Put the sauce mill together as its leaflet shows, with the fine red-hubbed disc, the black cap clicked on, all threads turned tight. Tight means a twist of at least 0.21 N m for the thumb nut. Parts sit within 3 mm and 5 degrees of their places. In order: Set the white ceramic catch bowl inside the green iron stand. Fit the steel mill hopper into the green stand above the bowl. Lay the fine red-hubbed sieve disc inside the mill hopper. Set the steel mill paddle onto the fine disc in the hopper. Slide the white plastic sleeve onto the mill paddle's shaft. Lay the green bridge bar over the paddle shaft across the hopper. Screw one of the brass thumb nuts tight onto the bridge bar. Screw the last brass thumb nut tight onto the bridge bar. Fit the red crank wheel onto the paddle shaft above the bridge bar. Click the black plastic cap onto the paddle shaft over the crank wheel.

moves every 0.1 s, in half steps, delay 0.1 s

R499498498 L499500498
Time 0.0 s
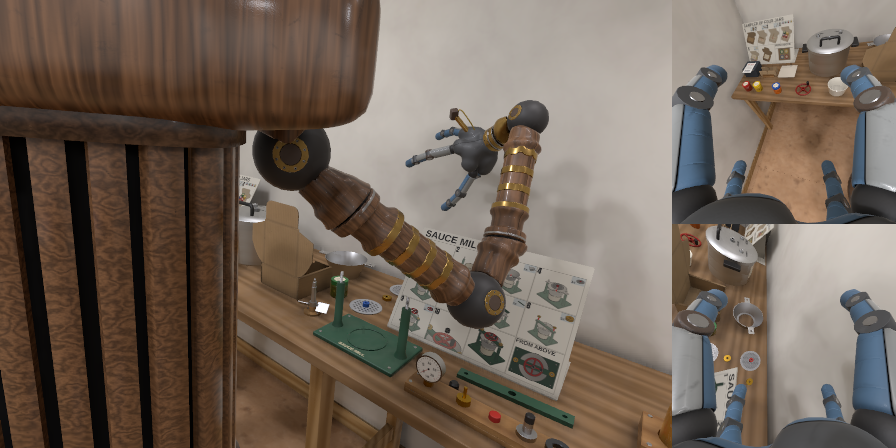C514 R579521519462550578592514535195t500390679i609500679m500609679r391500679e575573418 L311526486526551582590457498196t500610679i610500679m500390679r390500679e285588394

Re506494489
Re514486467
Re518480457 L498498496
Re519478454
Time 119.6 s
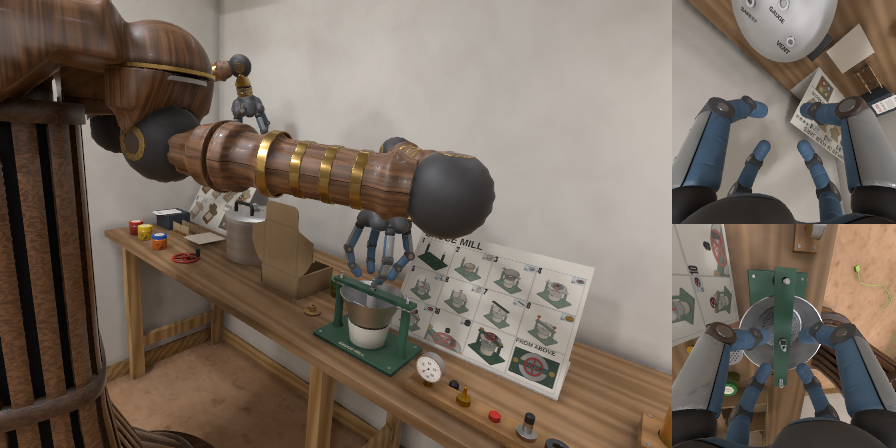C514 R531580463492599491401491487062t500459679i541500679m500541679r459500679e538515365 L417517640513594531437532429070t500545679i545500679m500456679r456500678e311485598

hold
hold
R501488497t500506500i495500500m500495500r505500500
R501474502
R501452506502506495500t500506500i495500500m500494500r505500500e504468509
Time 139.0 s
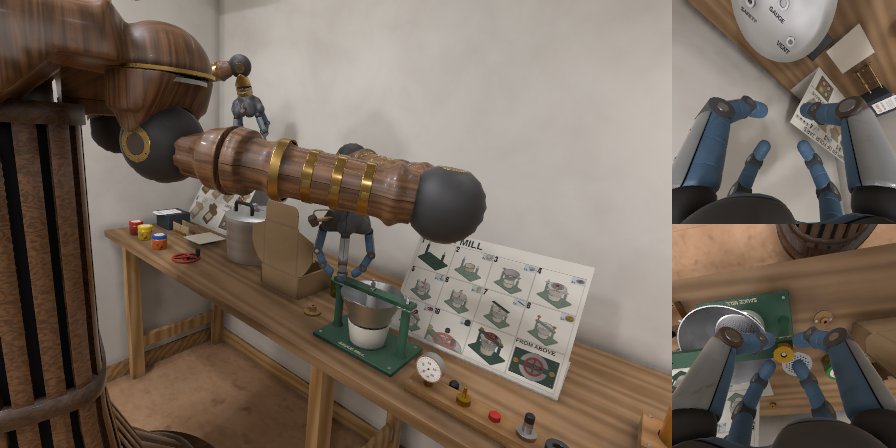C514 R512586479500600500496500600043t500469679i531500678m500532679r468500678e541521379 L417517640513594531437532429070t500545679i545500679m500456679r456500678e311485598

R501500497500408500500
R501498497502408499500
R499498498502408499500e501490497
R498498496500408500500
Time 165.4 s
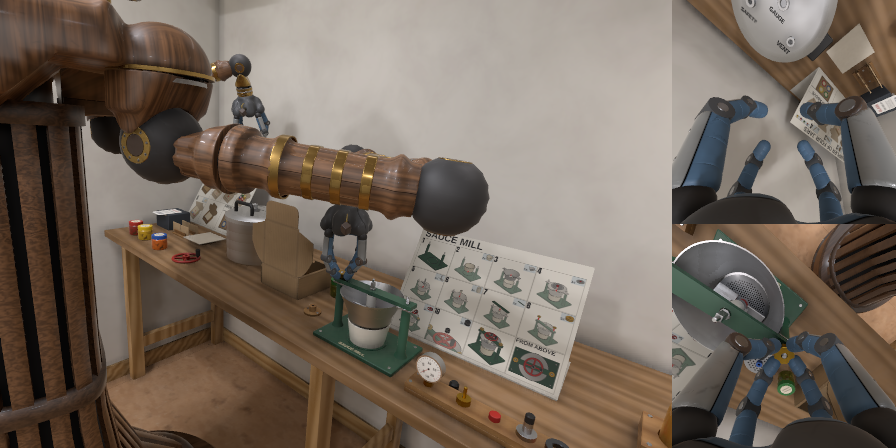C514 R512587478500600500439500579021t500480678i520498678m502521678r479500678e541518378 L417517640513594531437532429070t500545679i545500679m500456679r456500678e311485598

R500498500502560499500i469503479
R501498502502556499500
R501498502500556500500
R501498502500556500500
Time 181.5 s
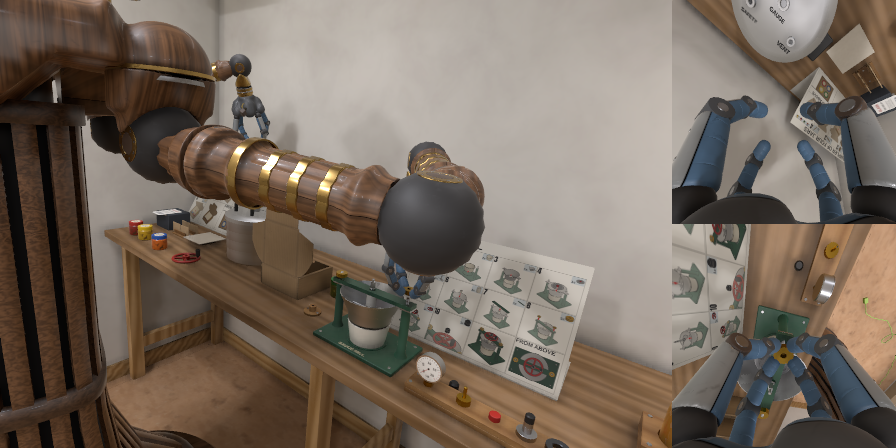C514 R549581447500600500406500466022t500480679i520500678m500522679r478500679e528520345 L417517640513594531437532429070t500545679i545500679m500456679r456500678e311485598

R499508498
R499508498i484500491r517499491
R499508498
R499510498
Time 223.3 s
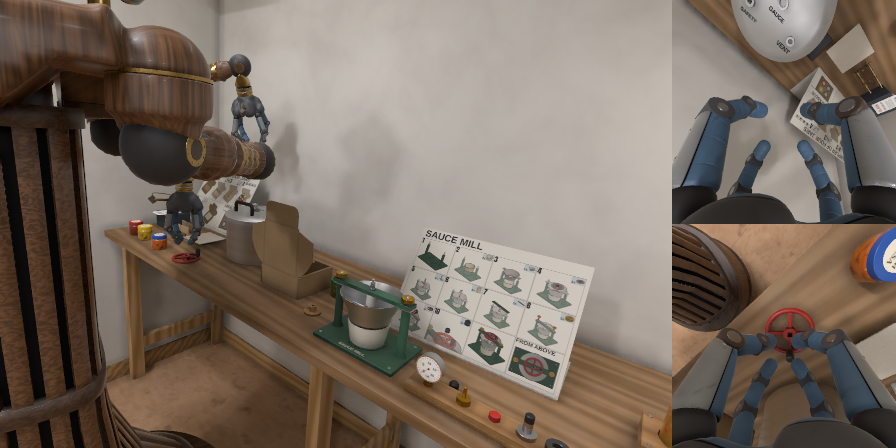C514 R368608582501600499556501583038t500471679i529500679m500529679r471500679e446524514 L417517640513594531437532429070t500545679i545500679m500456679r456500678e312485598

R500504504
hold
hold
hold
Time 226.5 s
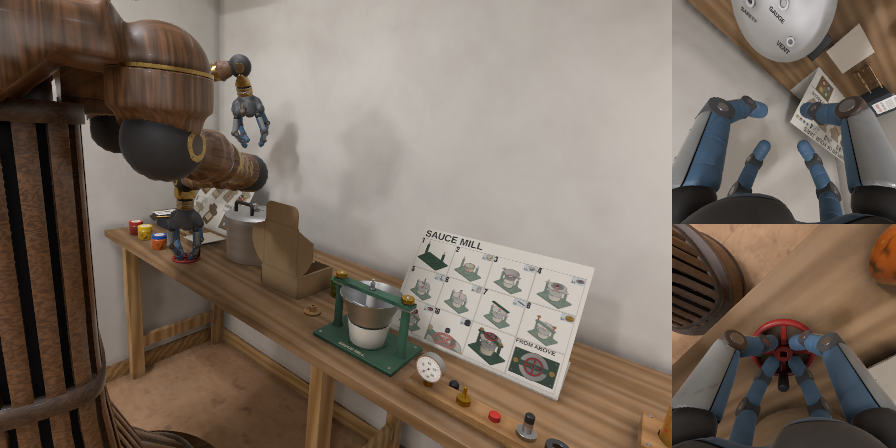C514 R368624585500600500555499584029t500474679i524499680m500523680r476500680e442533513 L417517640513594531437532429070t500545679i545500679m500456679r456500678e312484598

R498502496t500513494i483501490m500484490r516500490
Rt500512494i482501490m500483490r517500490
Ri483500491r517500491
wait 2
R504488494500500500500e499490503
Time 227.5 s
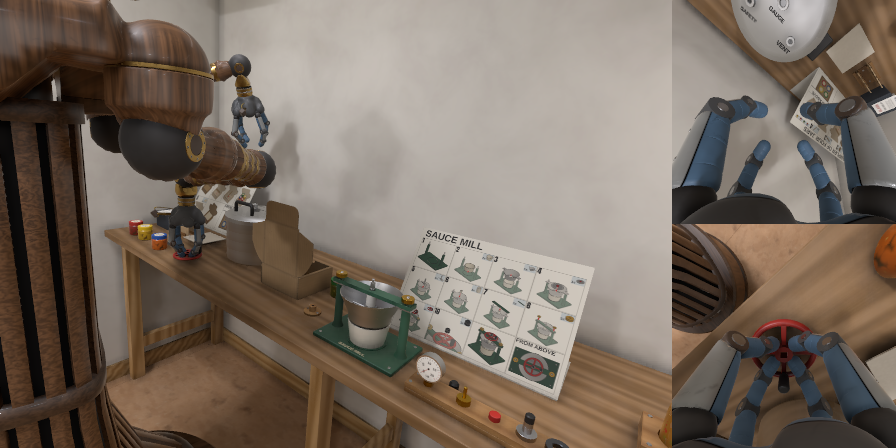C514 R372619580500600501555500583025t500477678i523499678m500522678r478500678e447530513 L417517640513594531437532429070t500545679i545500679m500456679r456500678e312484598

R575456419498510501500e610482476
R581460412498512501500e611480469
R583462412497514499500e604484463
R583464412497516499500e601488456
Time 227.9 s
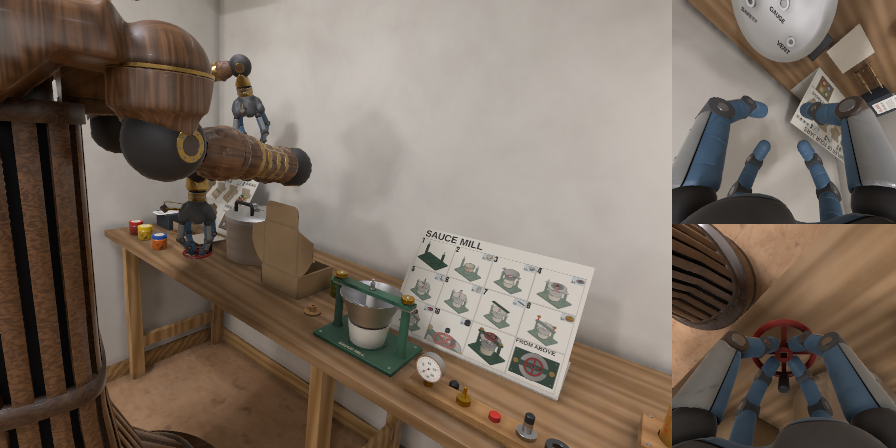C514 R388610563499600502561499579025t500477678i523499678m500522678r478500678e472526507 L417517640513594531437532429070t500545679i545500679m500456679r456500678e312484598

R582466410496518500500e597488452
R582468410496518500500e592486447
R585468411497518499500i483501491r516501491e593490438
R585468413497518499500e588488433
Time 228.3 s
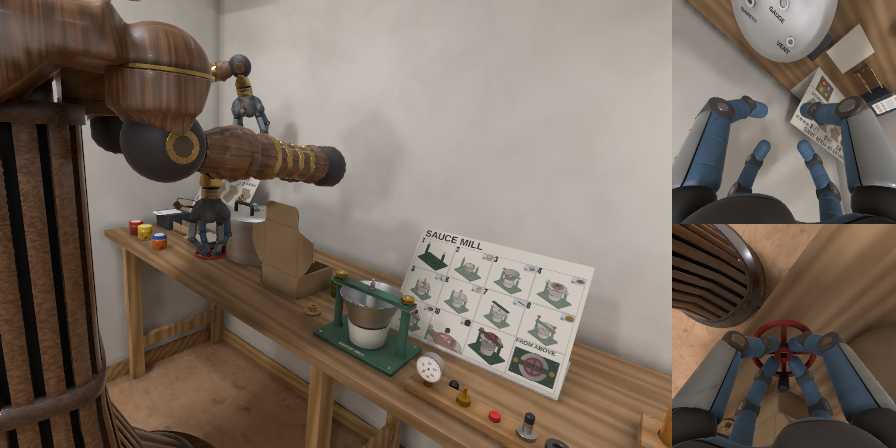C514 R406603544499600501571500570025t500477678i523499678m500522678r478500678e495522495 L417517640513594531437532429070t500545679i545500679m500456679r456500678e312484598

R585470413497518499500e584484429
R586470414497518499500e584486420
R590468417497518499500e581484412
R593468420497518499500e578480405
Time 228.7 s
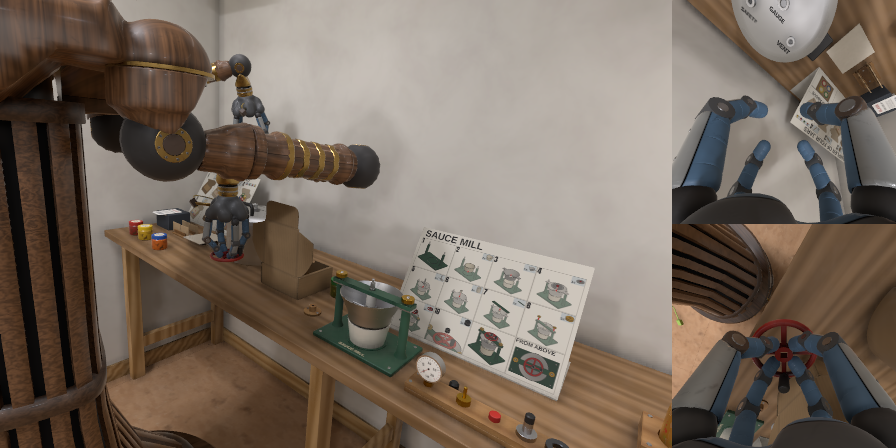C514 R426597525499600501580500560025t500477678i523500678m500522678r478500678e515519478 L417517640513594531437532429070t500545679i545500679m500456679r456500678e311484598

R594468422497518499500e572476399
R596470426497518499500e568480390
R598470427497518499500e561480382
R600468430497516499500e552480377
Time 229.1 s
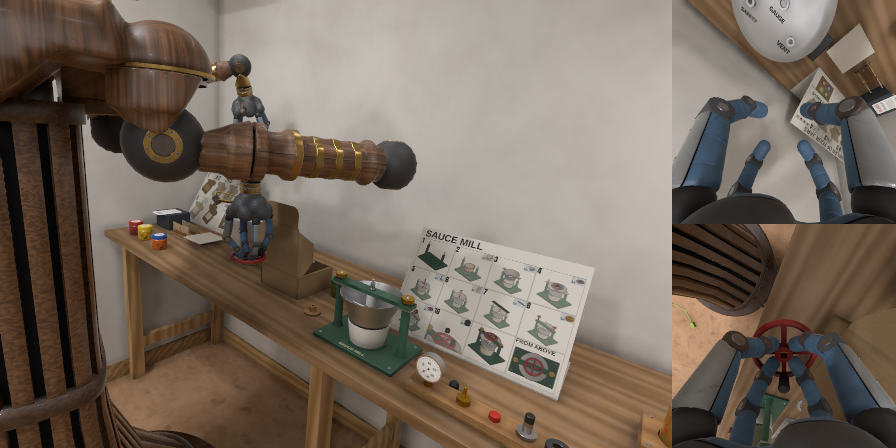C514 R446590509499600501587500548025t500477678i523500678m500522678r478500678e532515454 L417517640513594531437532429070t500545679i545500679m500456679r456500678e311484598

R602468434497516499500e545476372
R605470437497518499500e536476367
R606470438497518499500t500512494i483502491m499484492r515501492e528478364
R608468442499518498500e516478365
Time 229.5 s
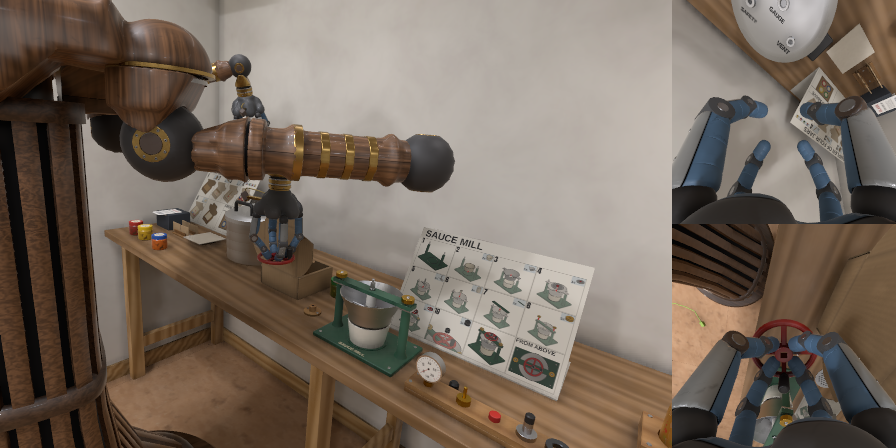C514 R469584494499600501593501537025t500477678i523500678m500522678r478500678e543510424 L417517640513594531437532429070t500545679i545500679m500456679r456500678e311485598

R608470442499518498500e507482367
R608472444499518498500e497480374
R608474444499518498500e489482384
R608478444497516499500e484488388
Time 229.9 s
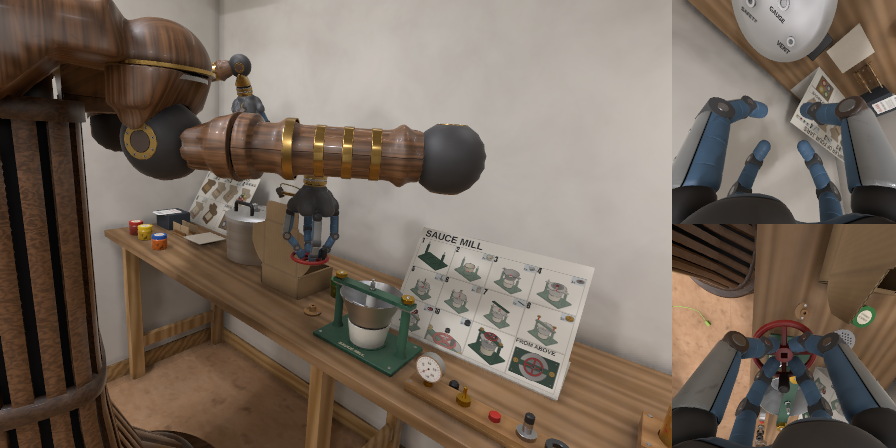C514 R493578482499600501597500524025t500478678i523501678m500523679r478501678e544506394 L417517640513594531437532429070t500545679i545500679m500456679r456500678e311484598

R608478444499516498500e478490400
R608486442499514498500e476494408
R605492446499512498500e476494419
R590506452499508498500
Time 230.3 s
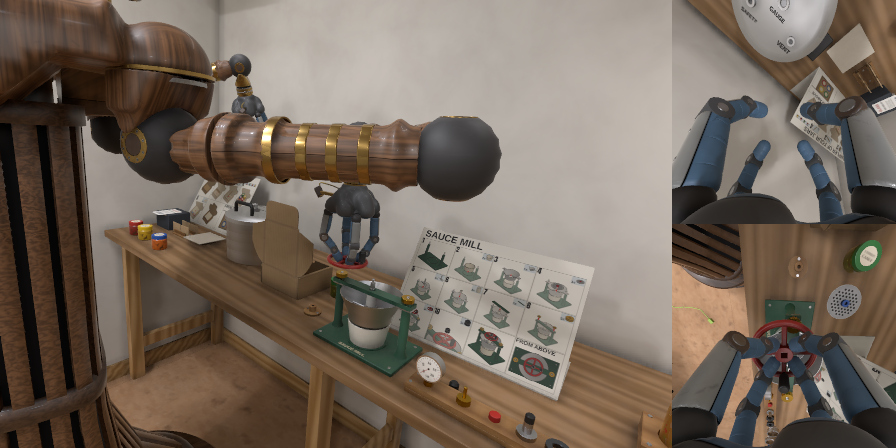C514 R517574470499600500599501513025t500478678i523501678m500523679r478501678e539504369 L417517640513594531437532429070t500545679i545500679m500456679r456500678e311485597

R570516461499504498500
R544524476
R519524489
R505514496
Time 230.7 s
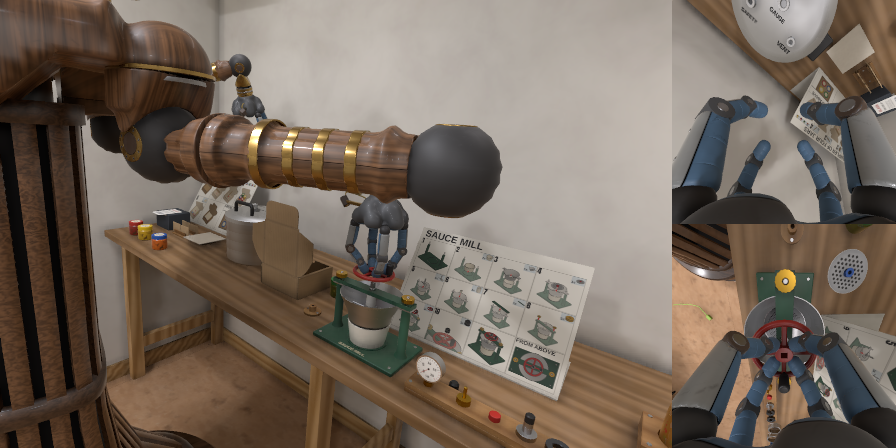C514 R531578462499600500600501510025t500478678i523501678m500523679r478501678e535507358 L417517640513594531437532429070t500545679i545500679m500456679r456500678e311485598

hold
hold
hold
hold
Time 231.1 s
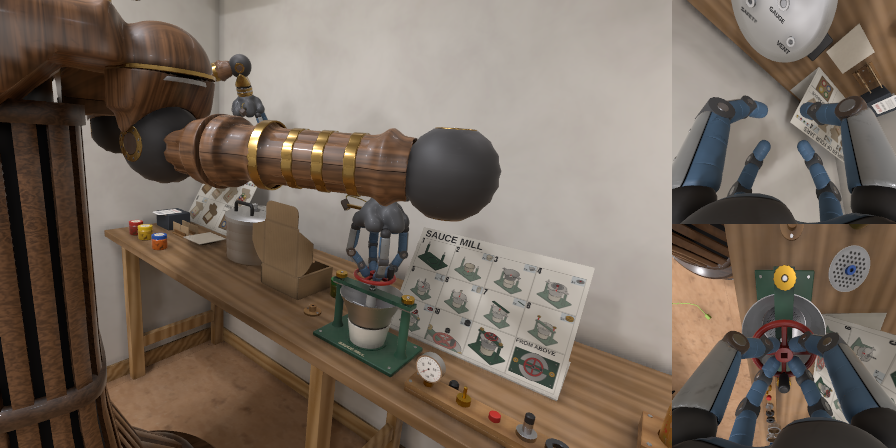C514 R531579462500600500600500510025t500478678i523501678m500523679r478501678e535508358 L417517640513594531437532429070t500545679i545500679m500456679r456500678e311485598

R498498501
hold
R497498499
hold
Rm500484491r515502492
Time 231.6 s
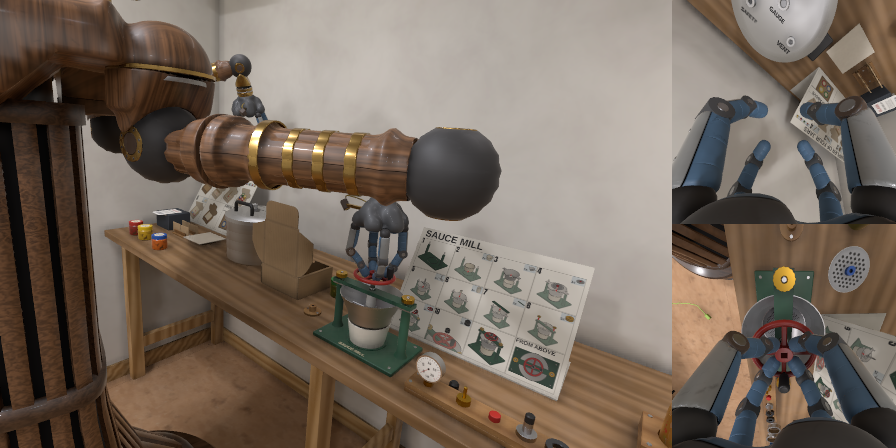C514 R531579463500600500600500510025t500478678i523501678m500523679r478501678e535508358 L417517640513594531437532429070t500545679i545500679m500456679r456500678e311485598

hold
hold
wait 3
R499500498
hold
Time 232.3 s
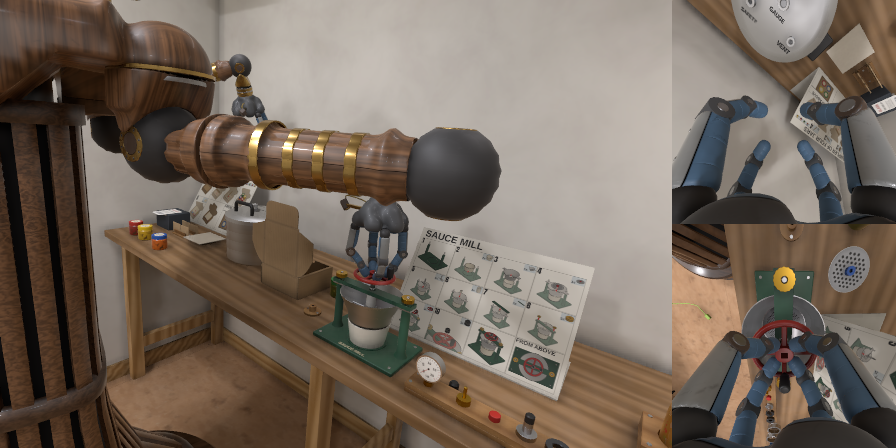C514 R531579463500600500600500510025t500478678i523501678m500523679r478501678e535508358 L417517640513594531437532429070t500545679i545500679m500456679r456500678e311485598

R499504498500502500500
R498508496
R498510496
R499508498
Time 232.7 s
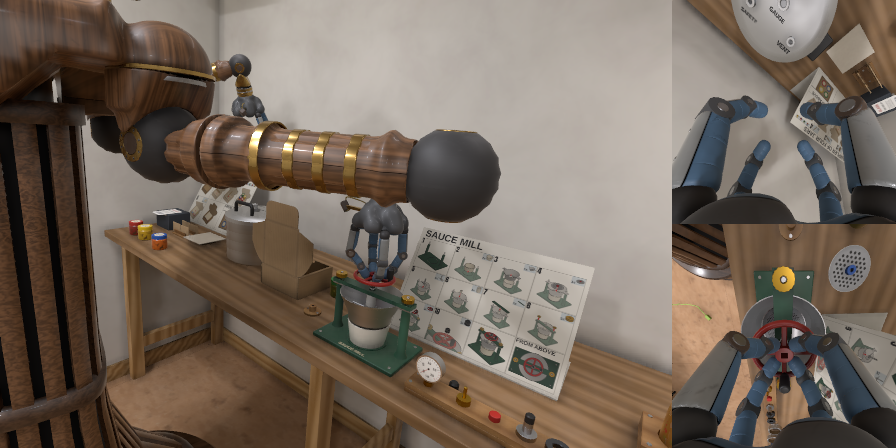C514 R531580463500600500600500509025t500478678i523501678m500523679r478501678e535509358 L417517640513594531437532429070t500545679i545500679m500456679r456500678e311485598

R497508499
R497510499
R499510498
R501508497
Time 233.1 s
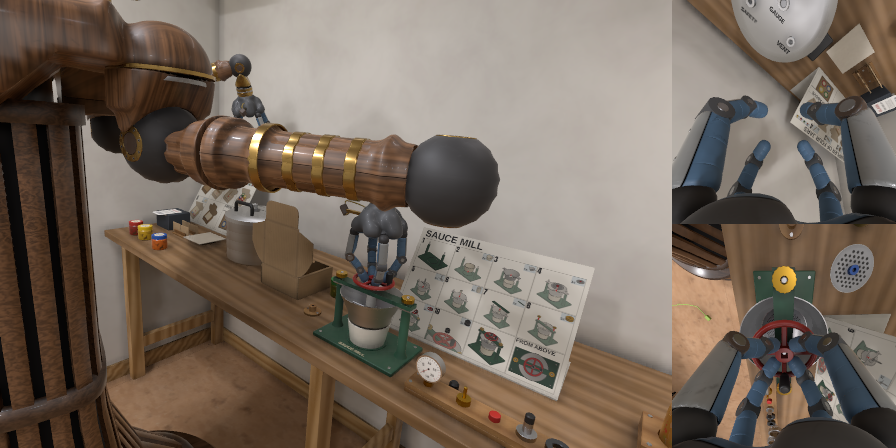C514 R531583463500600500600500509025t500478678i523501678m500523679r478501678e535510358 L417517640513594531437532429070t500545679i545500679m500456679r456500678e311485598

R499508498e502500504
R499510498
R499510498
R499510498
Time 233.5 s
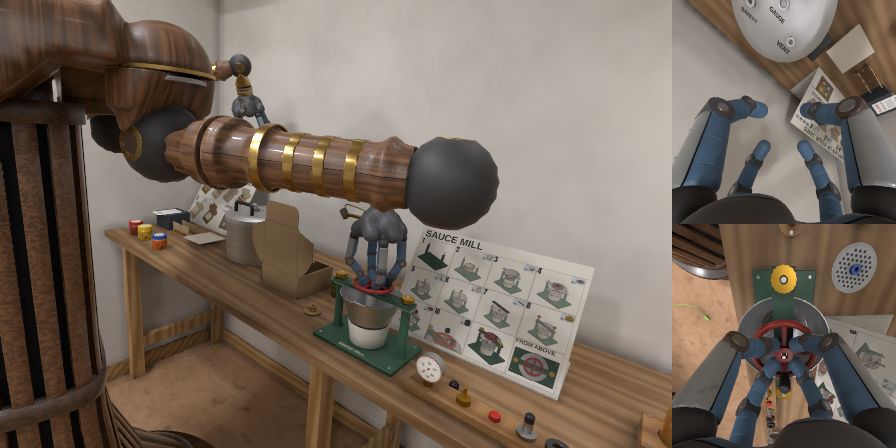C514 R531585463500600500600500509025t500478678i523501678m500523679r478501678e535511359 L417517640513594531437532429070t500545679i545500679m500456679r456500678e311485598

hold
R499498498
hold
hold
hold
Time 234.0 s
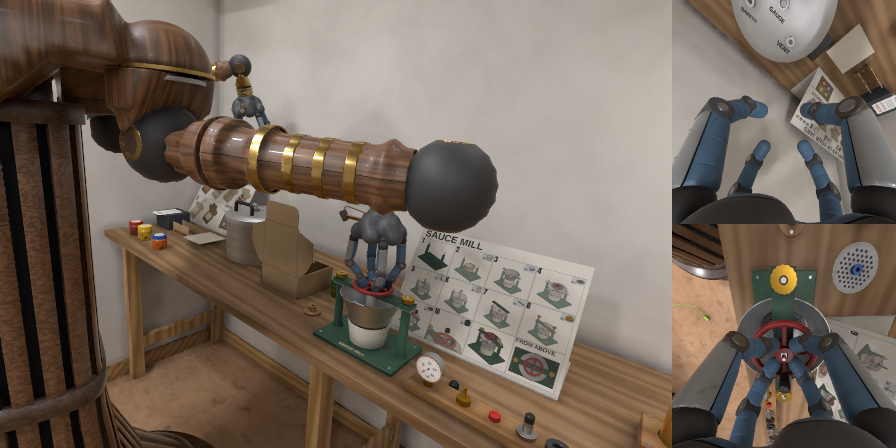C514 R531586463500600500600500509025t500478678i523501678m500523678r478501678e535512359 L417517640513594531437532429070t500545679i545500679m500456679r456500678e311485598

Rt499511494i484502492m500483491r514501493
hold
Rt500509495i487501494m500486493r512501495
Rt500503498i495500498m500494498r505500498
R500500496t500499500i501500500m500501500r500500499
Rt500499500r499500500
R499500498t500498500i502500500m500502500r498500500
Rt500498500m500502500r498500500
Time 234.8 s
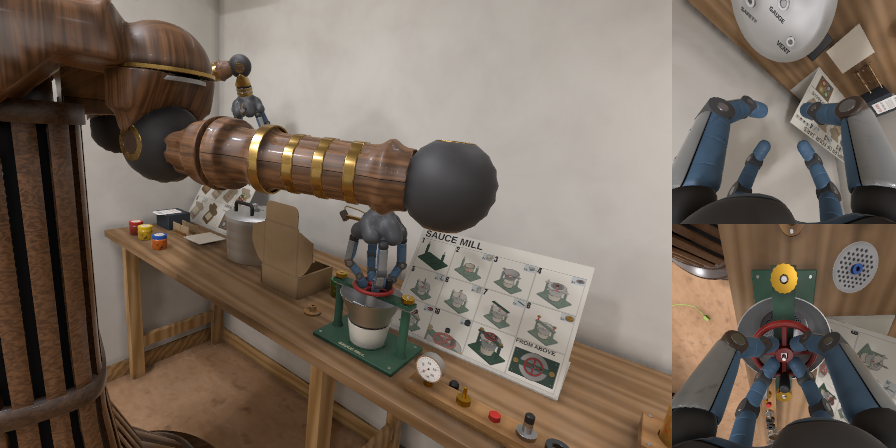C514 R531586463500600500600500509029t500477678i524501679m500525679r476501678e535512358 L417517640513594531437532429070t500545679i545500679m500456679r456500678e311485598

Ri502500500
hold
Rr499500500
Rt500499501m500501500r499499500
Rt500498501i501499500r498499500
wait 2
R499486498t500499500
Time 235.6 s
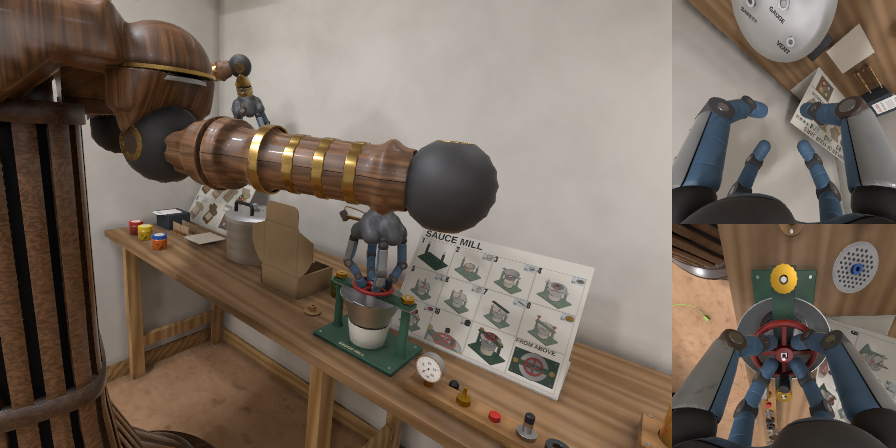C514 R531586463500600500600500509034t500473679i527500679m500527679r473500678e535512358 L417517640513594531437532429070t500545679i545500679m500456679r456500678e311485598

R499472498
R498456496
R502446495501498502500
R518446485502496504500
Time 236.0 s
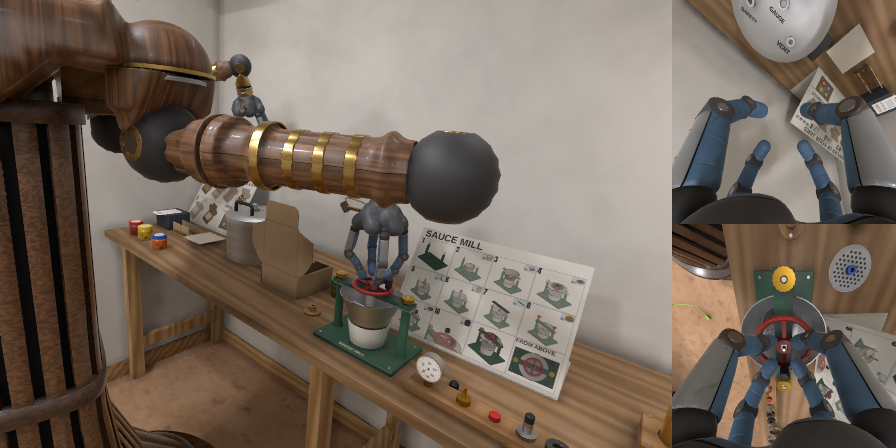C514 R531579462500600500600500509035t500472679i527500679m500527679r472500678e535509358 L417517640513594531437532429070t500545679i545500679m500456679r456500678e311485598

R537454470501492506500e488482475
R563474451500484515500e484496465 Le505498502
R587494436502476523500e482518464 Le505500502
R598510427506472528500e485538472
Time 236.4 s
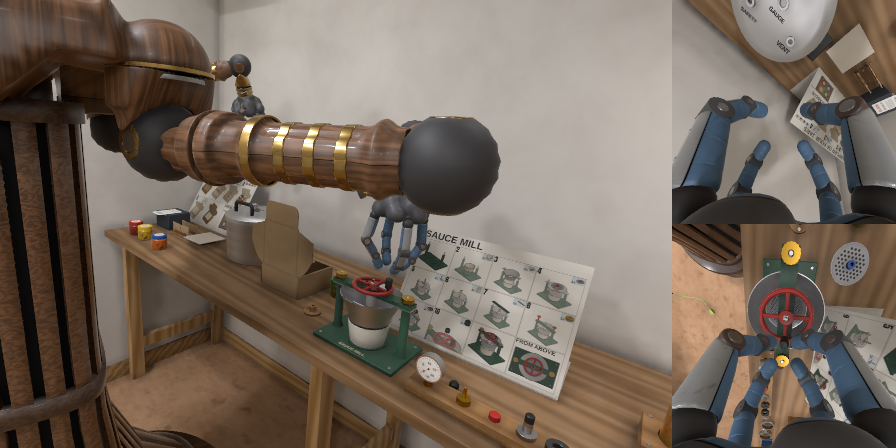C514 R544571453488599501597511521035t500472679i527500679m500527679r472500678e531507350 L417517640513594531437532429070t500545679i545500679m500456679r456500678e311485597

R600522426506472528500e492540486
R598536427508470527500e502540504 Le506504504
R594546431508470527500e511518519
R585560437510472526500e516508530
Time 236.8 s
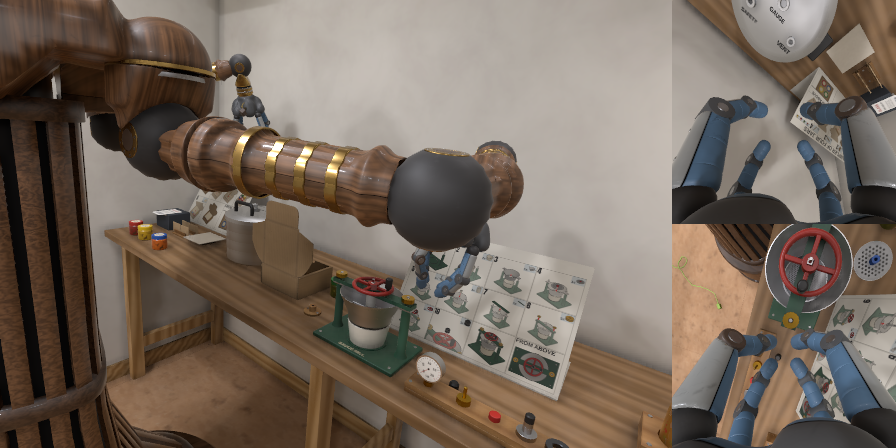C514 R563577439468595503587528541035t500472679i527500679m500527679r472500678e530514348 L417517639513594531437532429070t500545679i545500679m500456679r456500678e311484598

R578568445511472524500e521524545
R563584451511474524500e524526557
R548598465513476523500e527538569
R532594479509480516500e522552567
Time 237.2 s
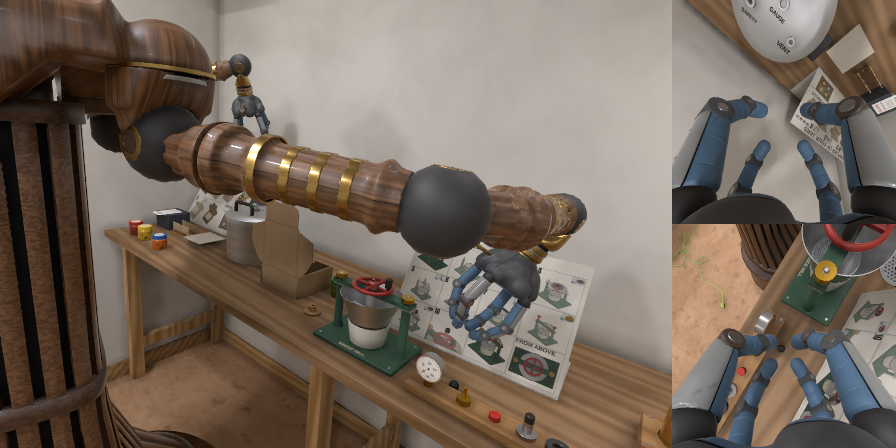C514 R578593427448586504569539561035t500472679i527500679m500527679r472500678e534519356 L417517640513594531437532429070t500545679i545500679m500456679r456500678e311485598

R517586488507486510500e515550557
R506560493e510534537
R499536498499498498500
R496516500
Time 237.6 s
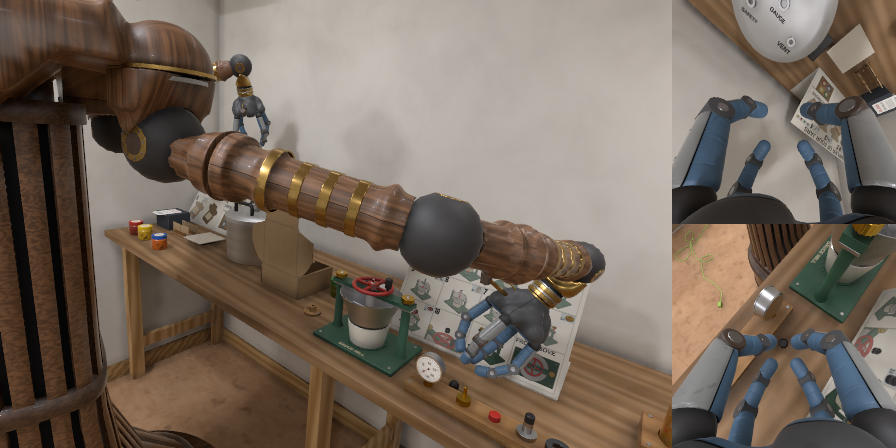C514 R582609424441581504561541568035t500472679i527500679m500527679r472500678e537528367 L417517640513594531437532429070t500545679i545500679m500456679r456500678e311485598

hold
R500500500
R500500500
hold
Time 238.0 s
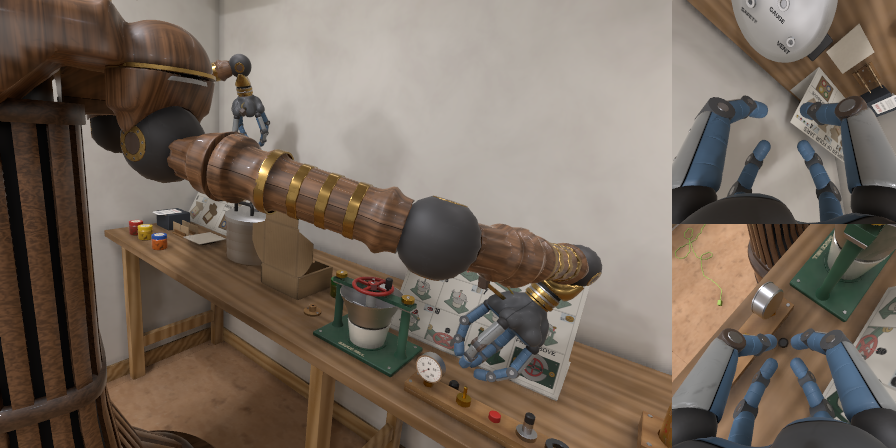C514 R582611424442581503561541568035t500472679i527500679m500527679r472500678e537530367 L417517640513594531437532429070t500545679i545500679m500456679r456500678e311485598

hold
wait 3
R493504499t500505500i495500500m500495500r504500500
R488512499
R484518499t500505500i495500500m500494500r504500500
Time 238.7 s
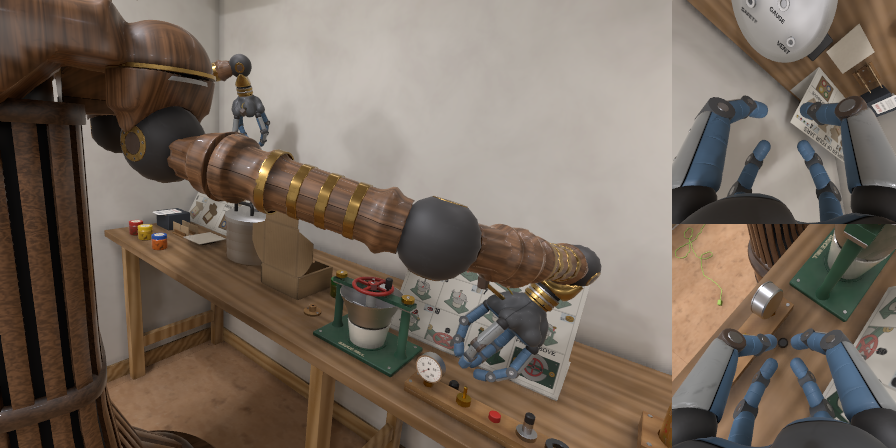C514 R581611425442582503561541568034t500473679i527500679m500527679r473500679e536530367 L417517640513594531437532429070t500545679i545500679m500456679r456500678e311485598

R481520498t500505500i495500500m500494499r505500500
R484516499t500505500i495500500m500494499
R489510501t500505500i495500500m500494500r505500500
R494504501t500505500i494500500m500495500r505500500
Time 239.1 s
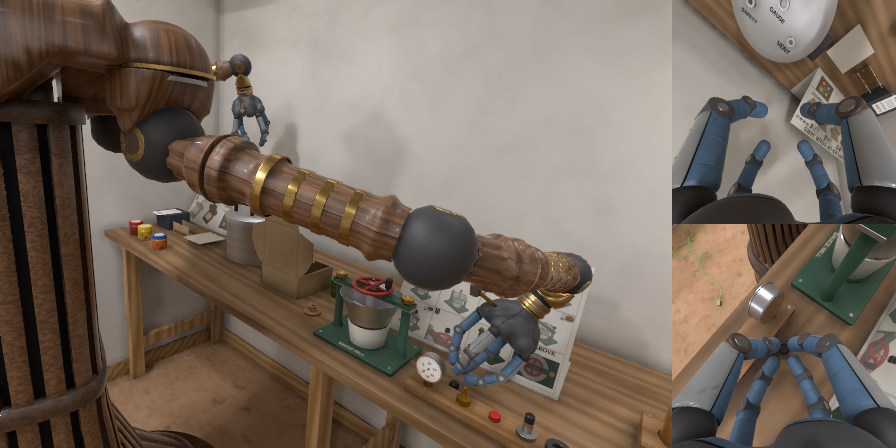C514 R578615424442582503561541568020t500480679i521500679m500520679r478500679e535533364 L417517640513594531437532429070t500545679i545500679m500456679r456500678e311485598

R496502500t500505500i495500500m500495500r505500500
R487508500t500505500i494500500m500494500r505500500
R478514499t500505500i494500500m500495500r505500500
R484512499t500505500i494500500m500494500r505500500
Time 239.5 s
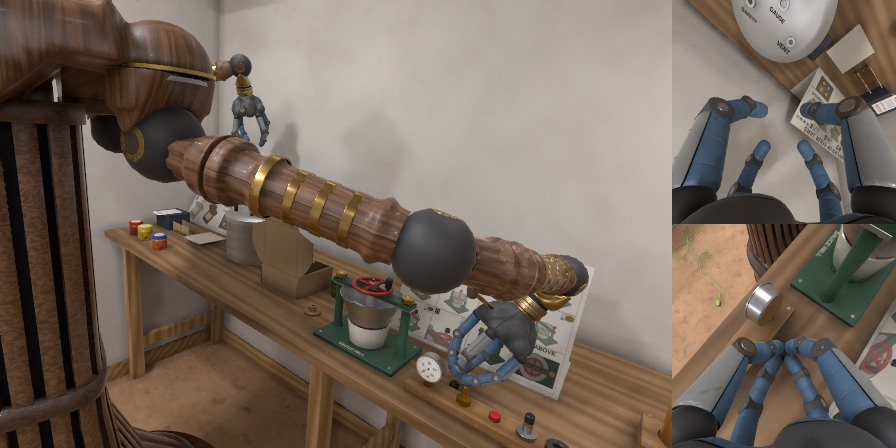C514 R576617425442582503561541568008t500486679i515500679m500514679r484500679e534534364 L417517640513594531437532429070t500545679i545500679m500456679r456500678e311485598

R495508498t500505500i493500499m500494499r506500500
R497508499t500506499m500494499r506500499
R498508501i493500498r506500500
Rt500506497i492500496m499494497r504501498
